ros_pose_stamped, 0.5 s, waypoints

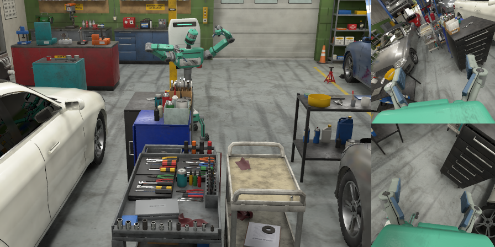R 478 -239 677, 73 10 -68, 13 -99 0, 116. L 549 198 985, 89 -38 -26, -44 -88 -19, 116. Base. Camera 5154 -1841 1643, -89 31 -33, 33 94 0
right_pose: {position: {x: 0.4784, y: -0.2386, z: 0.6774}, orientation: {x: -0.915, y: -0.060, z: -0.399, w: 0.026}}
right_gripper: {position: 0.1157}
left_pose: {position: {x: 0.5495, y: 0.1983, z: 0.9854}, orientation: {x: 0.758, y: -0.236, z: 0.604, w: 0.064}}
left_gripper: {position: 0.1160}
base: {forward: 0.0000, left: 0.0000, turn_left: 0.000}

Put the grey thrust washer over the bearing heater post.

right_pose: {position: {x: 0.4778, y: -0.2386, z: 0.6777}, orientation: {x: -0.915, y: -0.060, z: -0.399, w: 0.026}}
left_pose: {position: {x: 0.5486, y: 0.1983, z: 0.9858}, orientation: {x: 0.758, y: -0.236, z: 0.605, w: 0.064}}
base: {forward: 0.1467, left: 0.0190, turn_left: 0.007}
